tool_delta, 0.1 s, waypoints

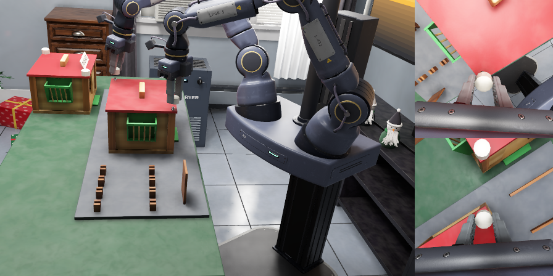R -274 460 1368, -20 98 7, 34 0 94, 28. L -59 462 1153, 0 100 0, 53 0 85, 29. Base. Camera 660, 4 45 89, 100 -8 0

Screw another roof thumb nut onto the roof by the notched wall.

R497500511500500501472 L502497512500501500472 B500499500
